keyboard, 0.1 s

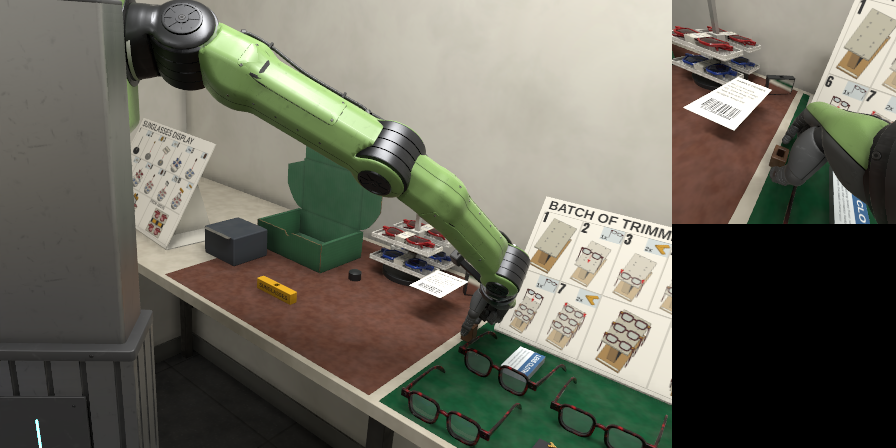R 307 542 965, -26 94 21, 63 0 78, 26, tips 15 18 124, 15 75 125, 7 43 74, -10 40 67. Base. Camera 578, 2 34 94, 100 -7 0

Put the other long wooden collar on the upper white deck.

-
